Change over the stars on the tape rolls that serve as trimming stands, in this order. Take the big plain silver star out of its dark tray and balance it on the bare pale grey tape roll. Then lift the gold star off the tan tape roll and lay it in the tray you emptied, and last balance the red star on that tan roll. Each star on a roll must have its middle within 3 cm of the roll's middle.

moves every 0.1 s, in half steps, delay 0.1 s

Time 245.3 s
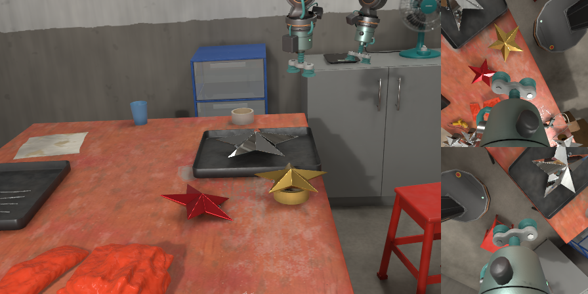C521 R602581620479598495418486555040e631481566 L545566535501599511564508424040e597496474

hold
R500504500 L500504500
R500516500e500516500 L500516500e500516500
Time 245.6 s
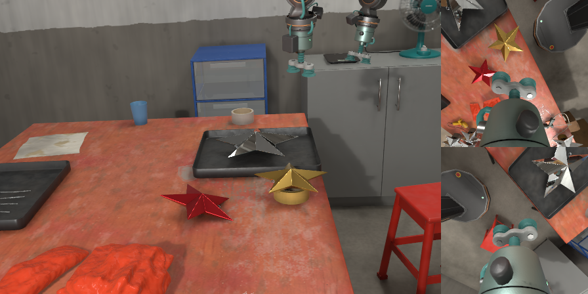C521 R602581620479598495418486555040e631481566 L545566535501599511564508424040e597496474

R500532500e502534499 L500532500e500534500
R500546500e500544500 L500546500e499544498
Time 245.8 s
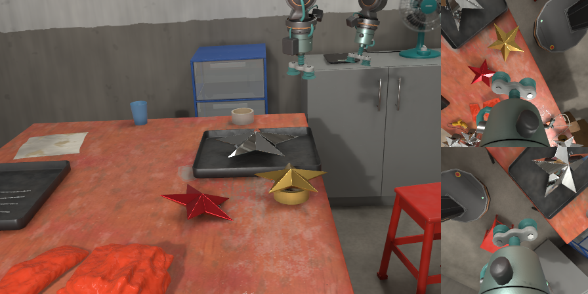C521 R602585620479598495418486555040e631485566 L545570535501599511564508424040e597500474

R500550500e495544503 L500550500e496544498
R500548500e495542503 L500550500e497544499
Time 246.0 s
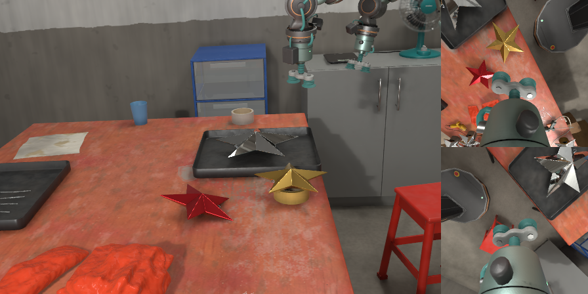C521 R602590620479598495418486555040e630490567 L545575535501599511564508424040e597505473

R500542500e500542500 L500542500e500542500
R500542500e500542500 L500542500e500542500
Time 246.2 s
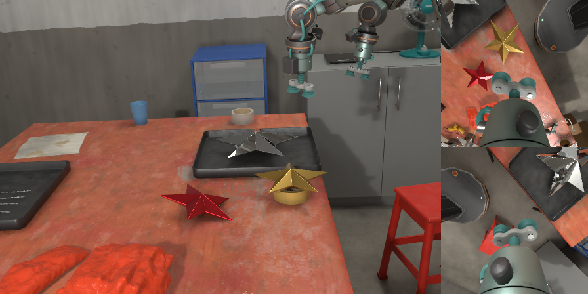C521 R602596620479598495418486555040e630494567 L545581535501599511564508424040e597509473

R502542499e500542500 L502542499e500542500
R500538500e502540499 L500538500e502540499
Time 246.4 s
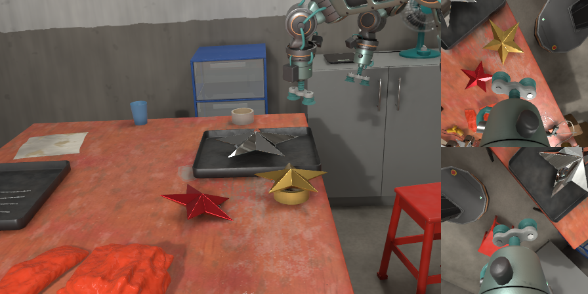C521 R602600620479598495418486555040e630499567 L545585535501599511564508424040e597514473

R500536500e502540496 L500536500e503540501
R500530500e508540493 L500528500e505538501
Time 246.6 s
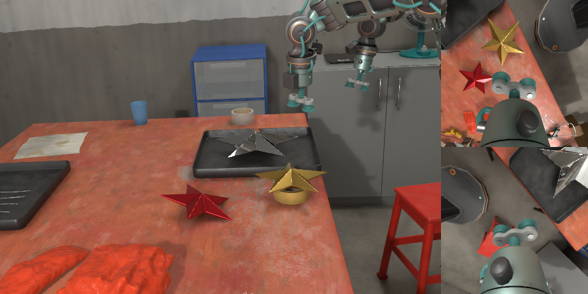C521 R602604620479598495418486555040e630503567 L545589535501599511564508424040e597518473

Re508524493 L500514500e505522501
hold
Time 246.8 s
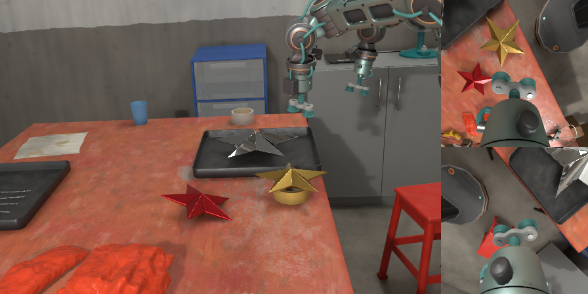C521 R602606620479598495418486555040e631507566 L545591535501599511564508423040e598521474

R502500499
hold
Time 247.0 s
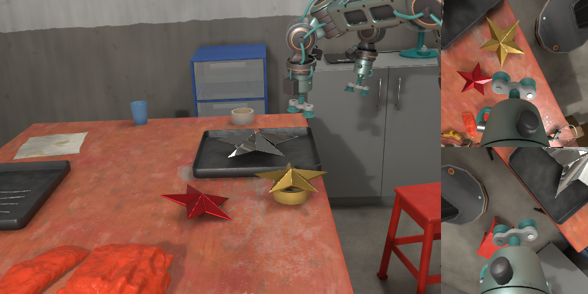C521 R602605620479598495418485555040e631506566 L545591535501599511564508424040e598521474

hold
R480510502500498504500
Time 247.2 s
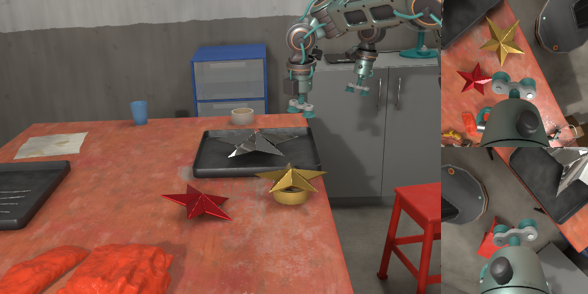C521 R602606620479598495418486555040e631506566 L545591535501599511564508424040e597521474

R459520505499496510500
R436532510500494516500
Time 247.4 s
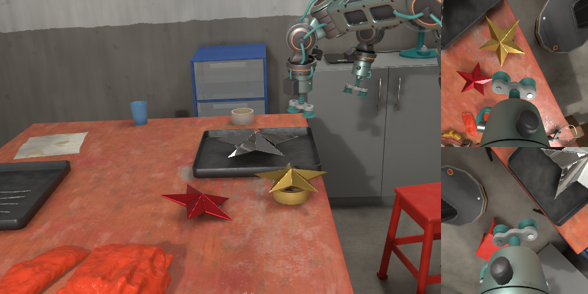C521 R598608620476597494418483554040e629507569 L545591535501599511564508424040e597521474

R421542512500492521500
R408546512501490525500
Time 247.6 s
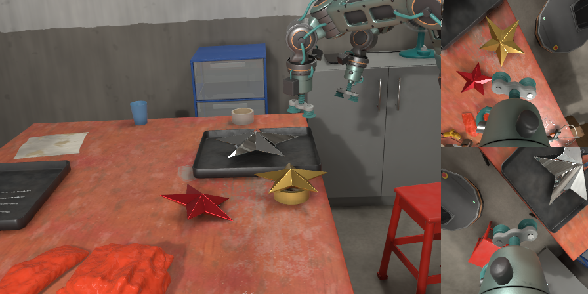C521 R590612622470595494417477552040e624509575 L545591535501599511564508424040e597521474

R402548511502490527500
R400550512502490527500e436540561
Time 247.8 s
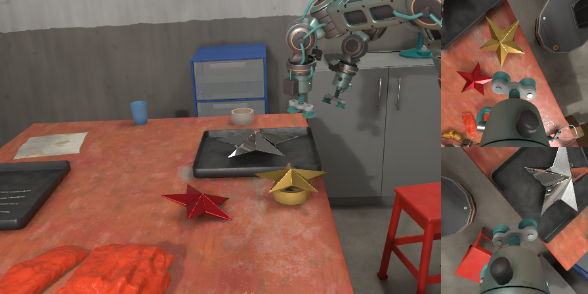C521 R579617623461592493418469548040e617512581 L545591535501599511564508424040e597521474

R401550514500490528500e438546560
R401550514500490528500
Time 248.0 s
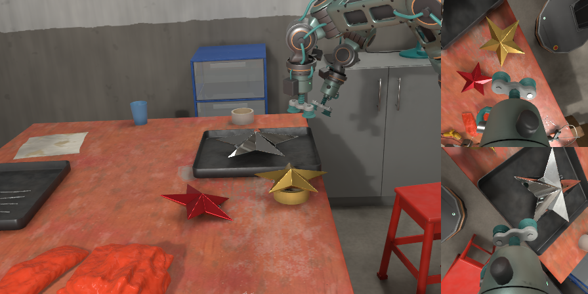C521 R569623625453588491419462545040e611517588 L545591535501599511564508424040e597521474

R402552511502490527500
R411554506501492522500
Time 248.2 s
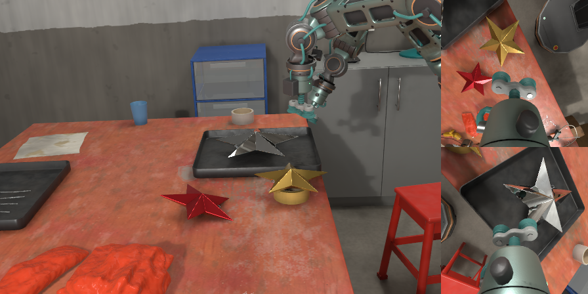C521 R558629626446583489422455542040e605522594 L545591535501599511564508424040e598521474

R422556502500494516500
R443548498
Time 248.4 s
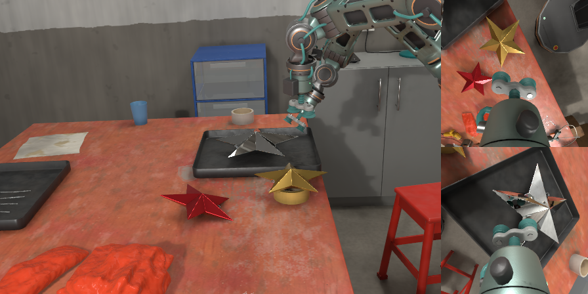C521 R550635626442580488423450540040e600529598 L545591535501599511564508424040e598521474

R463538496500500504500
R484520496
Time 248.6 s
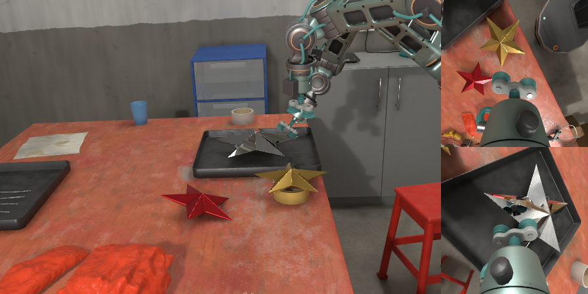C521 R546639626441580488424449540040e596533599 L545591535501599511564508424040e597521474

hold
R500500500 L502500499
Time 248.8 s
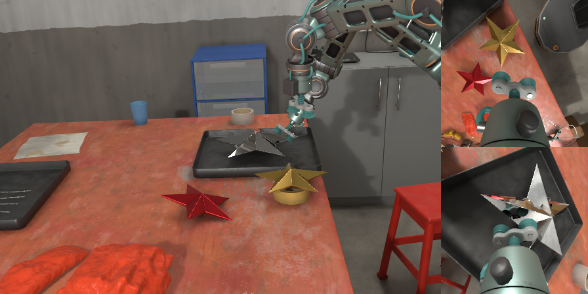C521 R545640626440579488424449540040e596533599 L545591535501599511564508424040e597521474

hold
R500502500500500500460
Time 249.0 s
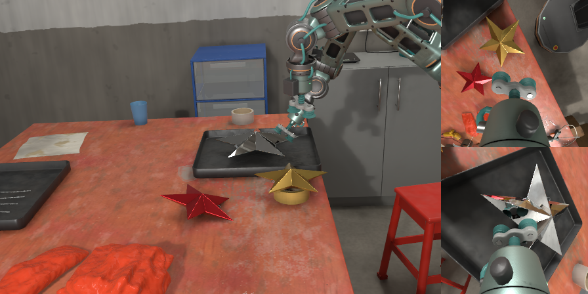C521 R545640626440579488424449540040e596533599 L545591535501599511564508424040e597521474

R495508499
R488518495
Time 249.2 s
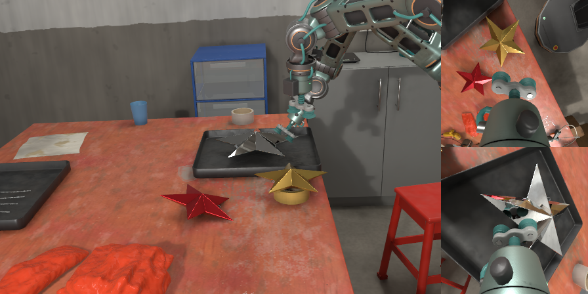C521 R544641626440579488424449540000e595534600 L545591535501599511564508424040e597521474

R483528494499500498500e478526494
R480532493
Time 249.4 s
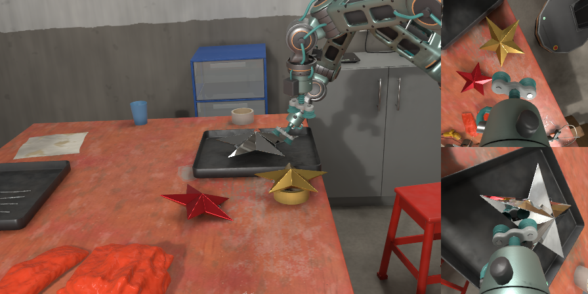C521 R543644625441580488424449540000e593537599 L545591535501599511564508424040e597521474

R483526494
R486518496
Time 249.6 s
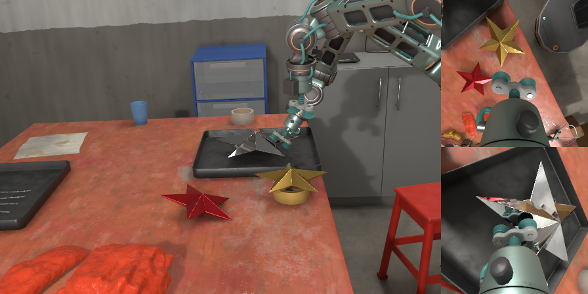C521 R541647624441580487424450540000e591539599 L545591535501599511564508424040e597521474

hold
hold
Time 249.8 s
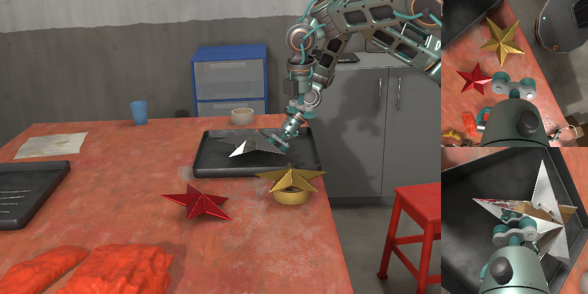C521 R540648624441580488424450540000e590540599 L545591535501599511564508424040e597521474

hold
hold
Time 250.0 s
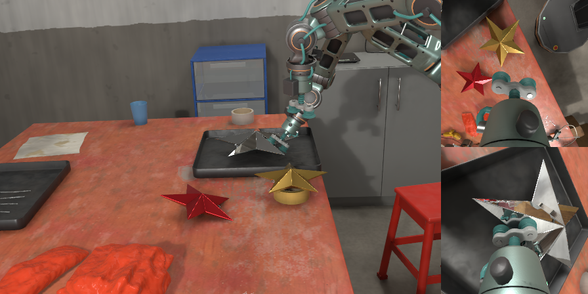C521 R540648624440579488424449541000e590540599 L545591535501599511564508424040e597521474

R500482500
R499460503
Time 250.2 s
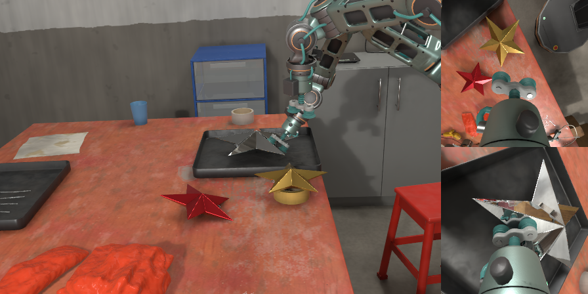C521 R540647624439579488425448541000e591539599 L545591535501599511564508424040e597521474

R498442513
R495434524499500494500
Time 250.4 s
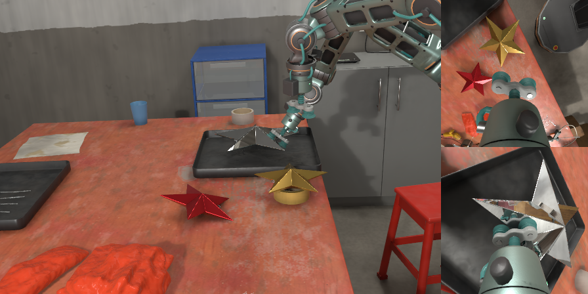C521 R539641626439579488425448541000e594535598 L545591535501599511564508424040e597521474

R495444526
R495460524500498496500
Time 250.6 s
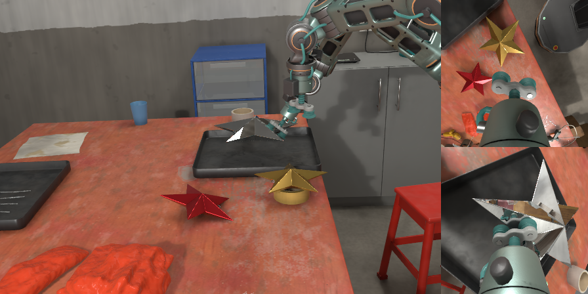C521 R539633629440579488424449541000e597532599 L545591535501599511564508424040e597521474

R496480514
hold
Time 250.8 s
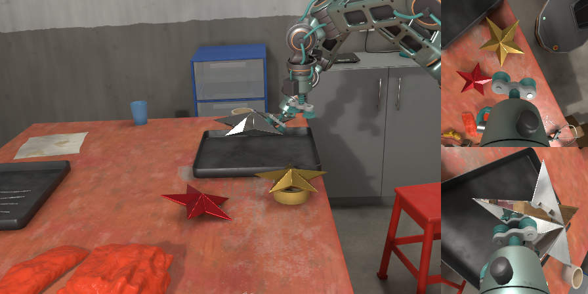C521 R538632630440579488424449540000e598531599 L545591535501599511564508424040e597521474

R500500500499498494500
hold
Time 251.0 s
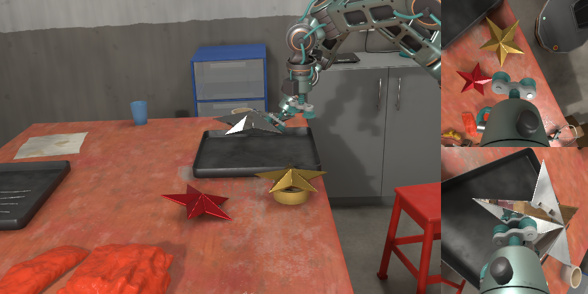C521 R538632630441580488424449540000e598531599 L545591535501599511564508424040e597521474

hold
R497494518498504492500
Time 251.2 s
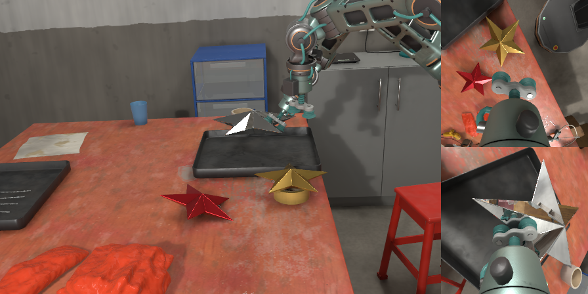C521 R538632630441580488424449540000e598531599 L545591535501599511564508424040e597521474

R491488540500510488500e498504504
R486484564501514486500e495508512
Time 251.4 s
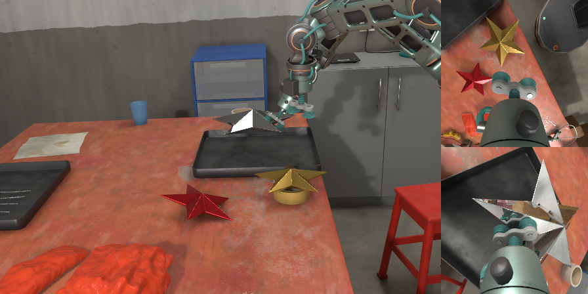C521 R537630635443581490424452543000e598531600 L545591535501599511564508424040e597521474

R482482580500518484500e497512523
R480480593500522484500
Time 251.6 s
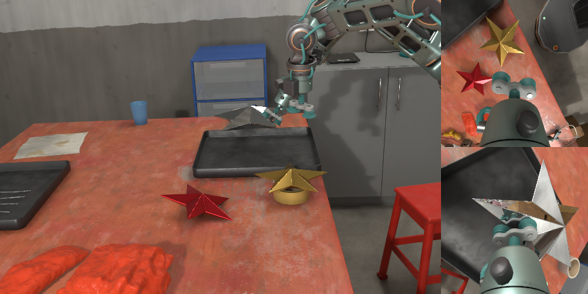C521 R535628643446584494425455548000e597532603 L545591535501599511564508424040e597521474

R479482598501524486500
R478484601502526487500
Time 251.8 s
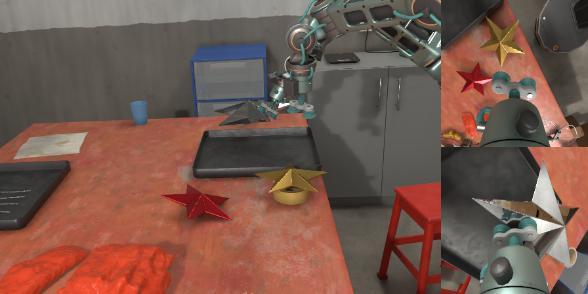C521 R533627654450586500427458554000e597534607 L545591535501599511564508424040e597521474

R476486602500526488500
R476492602500526493500
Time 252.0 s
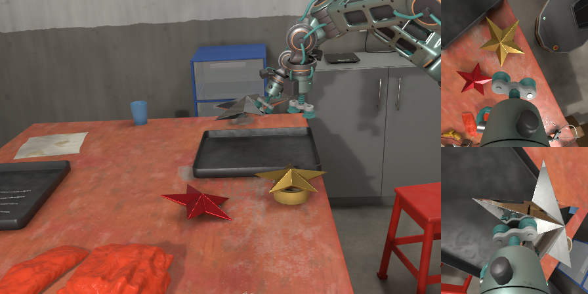C521 R530625664453588505432460561000e597538613 L545591535501599511564508424040e597521474

R476496605501526497500
R477500604501526502500e501554562
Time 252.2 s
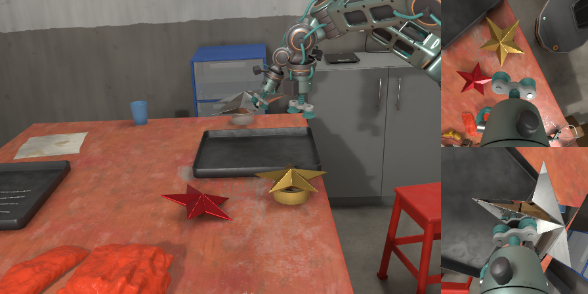C521 R527625676454588510438460567000e598543620 L545591535501599511564508424040e597521474

R479504603500526504500e502562563
R476506602502526508500e507566563
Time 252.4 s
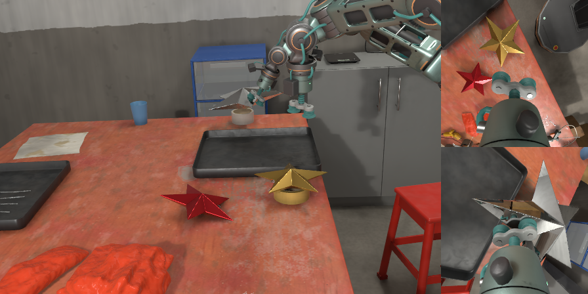C521 R524625690454587517448458574000e598549627 L545591535501599511564508424040e597521474

R476510602504524511500e509572559
R478518601505524513500e510584557
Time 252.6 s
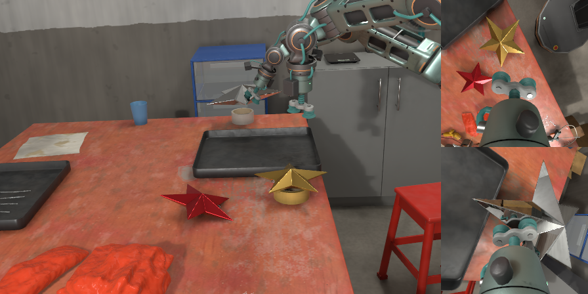C521 R522626698452585522454454576000e598557633 L545591535501599511564508424040e597521474

R479530591505522516500e512594551
R487546561504514511500e506586538
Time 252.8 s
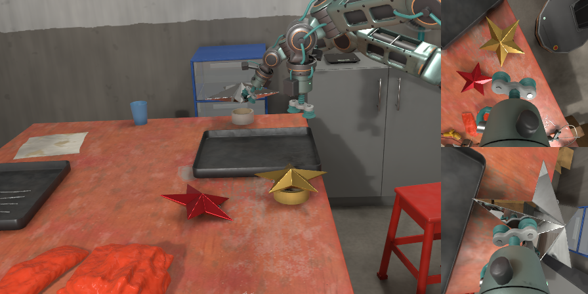C521 R520629708449581529464450579000e599566639 L545591535501599511564508424040e597521474

R494558534500508504500e503568521
R497550511498502501500e500546512 Le500500500
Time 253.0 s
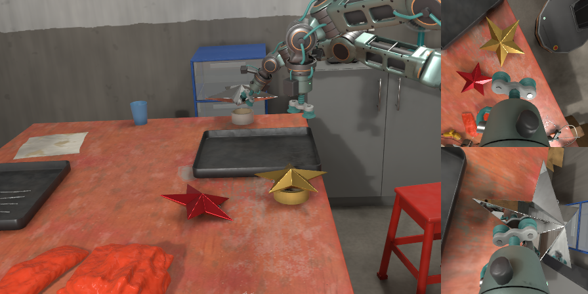C521 R519636712449580532468448579000e599574641 L545591535501599511564508424040e597521474

R500534500e503528505
R502520496e500518500
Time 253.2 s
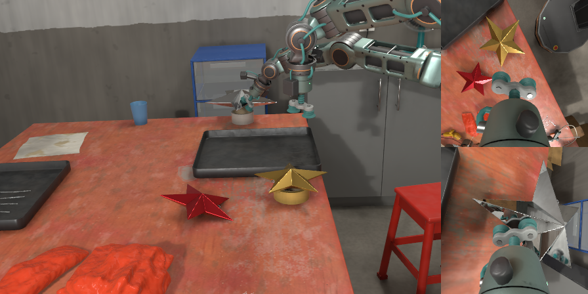C521 R519640713448579532469447579000e599577642 L545591535501599511564508424040e597521474

Re503506501
R502500496495498499500
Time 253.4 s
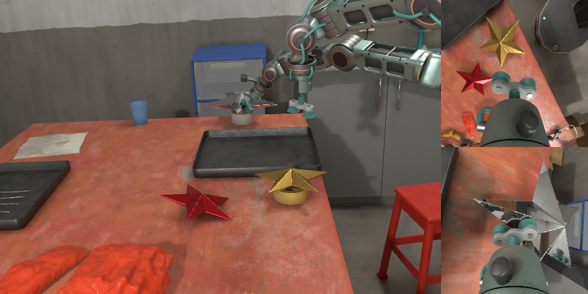C521 R519641713448579532469447579000e599577642 L545591535501599511564508424040e597521474

hold
hold
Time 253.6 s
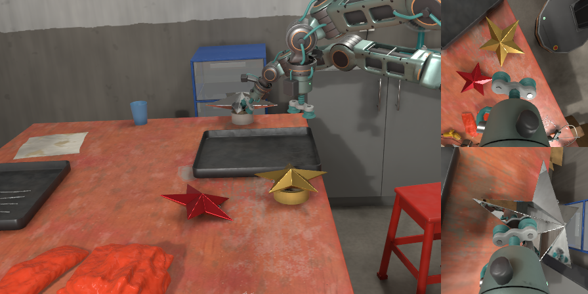C521 R519641713447579532469447579000e600577642 L545591535501599511564508424040e597521474

R501500497
hold
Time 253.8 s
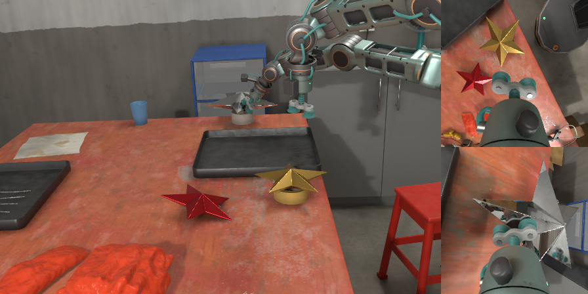C521 R519641713447579532469447579000e600577642 L545591535501599511564508424040e597521474

R500502493
R503506485
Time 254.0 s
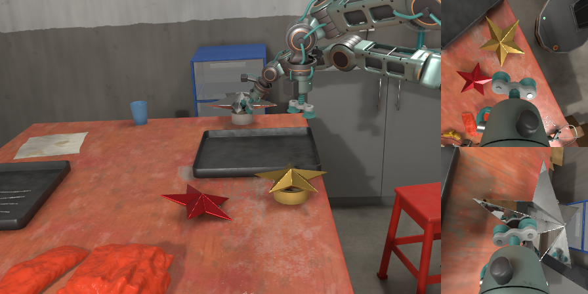C521 R519641712447579532469447579000e600577642 L545591535501599511564508424040e597521474

R504506484e491486484
Re492492491
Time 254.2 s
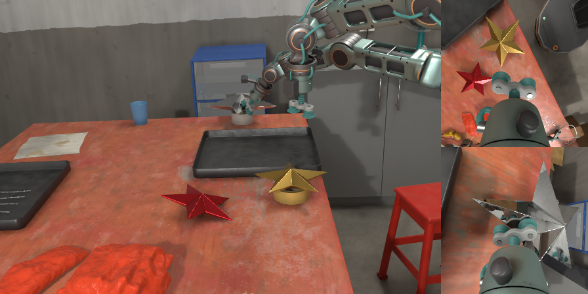C521 R519641711447579532469447579000e598575641 L545591535501599511564508424040e597521474

R501502495
hold
